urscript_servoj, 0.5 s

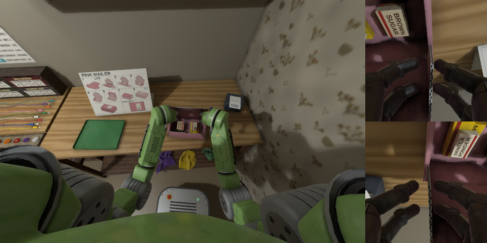R joints -15 -18 39 99 140 102 65, 547 -111 152, 60 1 -80, -9 99 -5, 18, tips 19 -16 146, 18 17 146, -18 18 146, -18 -17 147. L joints -15 -15 35 101 140 103 63, 547 110 152, 60 -2 -80, 11 99 6, 18, tips 18 17 146, 18 -17 147, -18 -17 147, -18 17 147. Torso joints 747. Base. Camera 102 5 780, 54 4 -84, 7 -100 0
servoj([-0.2581, -0.3057, 0.6789, 1.7310, 2.4477, 1.7777, 1.1331]) # right
rq_move(219) # right
set_thumb([0.019, -0.016, 0.146]) # right
set_index([0.018, 0.017, 0.146]) # right
set_middle([-0.018, 0.018, 0.146]) # right
set_ring([-0.018, -0.017, 0.147]) # right
servoj([-0.2586, -0.2698, 0.6195, 1.7696, 2.4435, 1.7981, 1.1070]) # left
rq_move(219) # left
set_thumb([0.018, 0.017, 0.146]) # left
set_index([0.018, -0.017, 0.147]) # left
set_middle([-0.018, -0.017, 0.147]) # left
set_ring([-0.018, 0.017, 0.147]) # left
set_torso([0.747])
set_base([0.000, 0.000, 0.0000])

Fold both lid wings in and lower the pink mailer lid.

rq_move(253) # right
set_thumb([0.019, -0.007, 0.146]) # right
set_index([0.018, 0.008, 0.147]) # right
set_middle([-0.018, 0.010, 0.146]) # right
set_ring([-0.018, -0.008, 0.147]) # right
rq_move(242) # left
set_thumb([0.018, 0.015, 0.147]) # left
set_index([0.018, -0.008, 0.147]) # left
set_middle([-0.018, -0.008, 0.147]) # left
set_ring([-0.018, 0.008, 0.147]) # left
set_base([0.000, 0.000, -0.0002])
